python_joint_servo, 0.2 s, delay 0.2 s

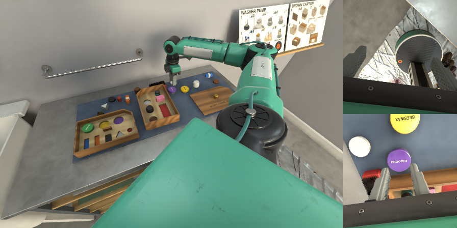R joints 74 80 -77 96 87 -88 133, 509 -571 92, 0 0 -100, -88 47 0, 35. L joints 101 62 -69 116 110 -115 60, 447 306 345, 0 0 -100, 0 -100 0, 110. Torso joints 575. Base. Head -50 50. Camera 90 -70 566, 42 -48 -77, -76 -64 -1
right.servo_j([1.290, 1.401, -1.343, 1.672, 1.513, -1.534, 2.323])
right.gripper.move(0.035)
left.servo_j([1.766, 1.079, -1.203, 2.022, 1.922, -2.002, 1.041])
left.gripper.move(0.110)
torso.move(0.575)
base.move(0.000, 0.000, 0.000)
head.move(-0.870, 0.875)

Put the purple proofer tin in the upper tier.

right.servo_j([1.280, 1.394, -1.345, 1.668, 1.507, -1.529, 2.397])
right.gripper.move(0.068)
base.move(0.000, 0.000, 0.001)
